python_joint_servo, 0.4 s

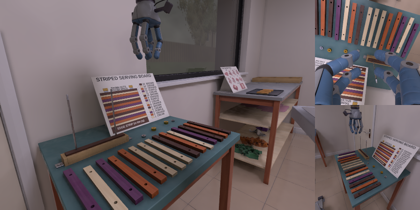R joints 14 19 108 0 53 -102, 669 -119 1179, 0 0 -100, 4 100 0, 25, tips 18 -21 147, 18 20 147, -18 20 147, -18 -20 146. Torso joints 558. Base. Camera 385 332 1132, 48 -85 -23, -87 -49 -4
arm.servo_j([0.243, 0.332, 1.891, 0.005, 0.921, -1.774])
arm.gripper.move(0.025)
arm.move_thumb(0.018, -0.021, 0.147)
arm.move_index(0.018, 0.020, 0.147)
arm.move_middle(-0.018, 0.020, 0.147)
arm.move_ring(-0.018, -0.020, 0.146)
torso.move(0.558)
base.move(0.000, 0.000, 0.000)

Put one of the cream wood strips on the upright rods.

arm.servo_j([0.199, 0.268, 2.132, 0.002, 0.751, -1.526])
arm.move_index(0.018, 0.021, 0.147)
arm.move_middle(-0.018, 0.021, 0.147)
arm.move_ring(-0.018, -0.021, 0.146)
